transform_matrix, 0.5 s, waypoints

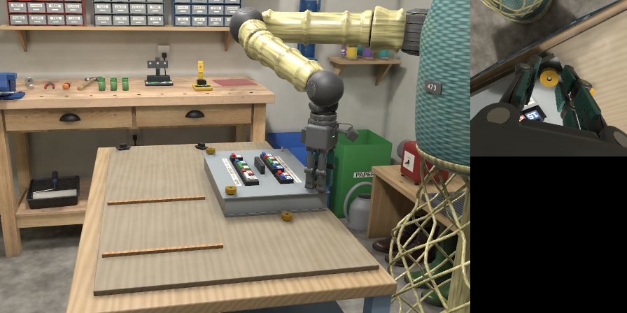R 478 -33 89, -1 0 -100, 76 65 0, 35. Base. Camera 1054 1020 528, -30 -90 -31, -95 31 2
matrix: -0.646 0.763 -0.008 0.478 0.763 0.646 0.003 -0.033 0.008 -0.004 -1.000 0.089; gripper: 0.035
base: 0.000 0.000 0.000

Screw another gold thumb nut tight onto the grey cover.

matrix: -0.986 -0.166 -0.004 0.479 -0.166 0.986 0.003 -0.033 0.004 0.003 -1.000 0.089
